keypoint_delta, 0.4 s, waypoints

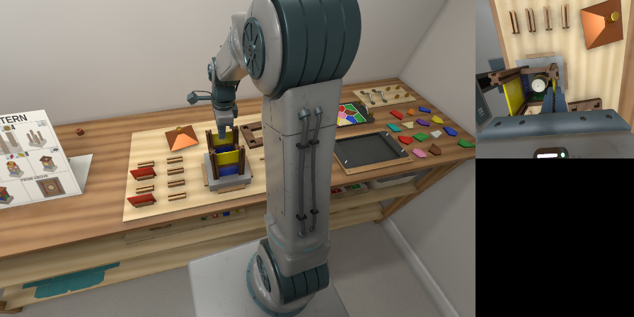R -55 513 511, -9 100 -2, -22 0 98, 3. Camera 682, 0 78 62, 100 0 0

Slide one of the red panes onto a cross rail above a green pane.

R500500500504500482496500519
